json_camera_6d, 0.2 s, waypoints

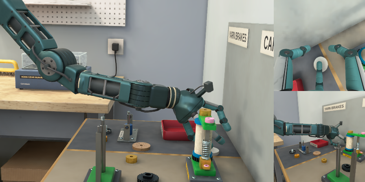R 221 125 978, 71 70 -3, -66 65 -39, 60, tips 0 -38 152, 33 19 152, -33 19 153. Camera 365, 3 -98 -20
{"arm": {"position": [0.221, 0.125, 0.978], "rotation": [0.249, -0.296, -0.922, -0.658, 0.646, -0.386], "gripper": 0.060, "thumb": [0.000, -0.038, 0.152], "index": [0.033, 0.019, 0.152], "middle": [-0.033, 0.019, 0.153]}}

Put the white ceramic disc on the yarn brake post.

{"arm": {"position": [0.220, 0.131, 0.979], "rotation": [0.249, -0.297, -0.922, -0.658, 0.646, -0.386], "gripper": 0.059, "thumb": [0.000, -0.037, 0.152], "index": [0.033, 0.019, 0.152], "middle": [-0.033, 0.019, 0.152]}}
